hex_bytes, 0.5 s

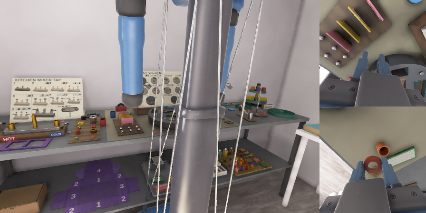R 396 293 1122, 4 100 7, 6 -7 100, 40. L -142 296 1056, 0 100 6, 50 -5 87, 24. Base. Camera 422, 1 28 96, 100 -4 0

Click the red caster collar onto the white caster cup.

D685677B384785D806AD0B352FC7E482483FA01BEC800800800
